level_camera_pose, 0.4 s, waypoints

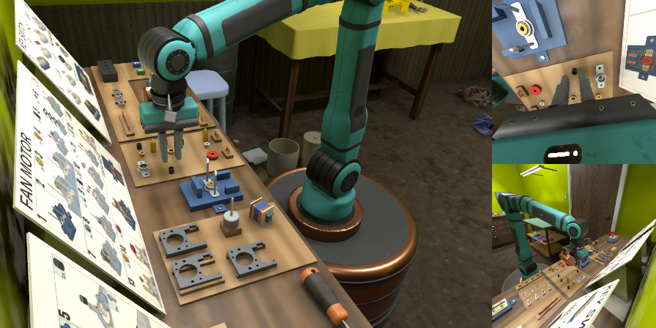R -128 515 757, 1 100 0, -92 0 -40, 19. Camera 565, 4 57 82, 100 -7 0
R468629439501600500408500460019

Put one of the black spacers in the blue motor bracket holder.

R468636439500600500409500458019
